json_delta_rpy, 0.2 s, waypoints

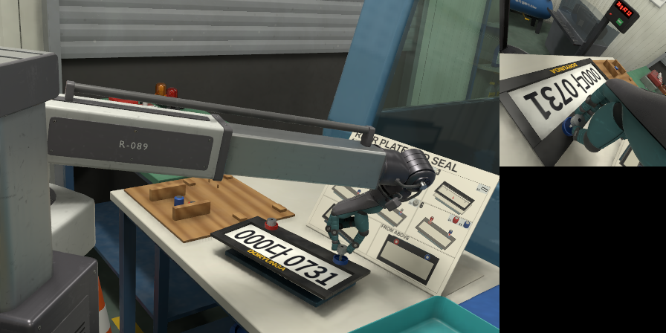R 451 -539 894, -4 3 -100, 22 98 3, 14, tips 14 32 122, 23 62 123, 7 61 122, -8 29 64, -17 31 56. Base. Camera -648 -539 1444, 92 19 -34, 22 -97 8

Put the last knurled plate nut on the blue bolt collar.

{"arm": {"position": {"x": -0.1, "y": 0.0, "z": -6.9}, "rotation": {"roll": -0.1, "pitch": 0.0, "yaw": 0.0}, "grip": 0.00, "thumb": {"thumb_x": 0.9, "thumb_y": 12.0, "thumb_z": -4.0}, "index": {"index_x": -0.9, "index_y": -5.6, "index_z": -1.0}, "middle": {"middle_x": -0.8, "middle_y": -5.5, "middle_z": -1.9}, "ring": {"ring_x": -0.2, "ring_y": 0.3, "ring_z": -1.1}, "little": {"little_x": 0.5, "little_y": 0.0, "little_z": 0.5}}}
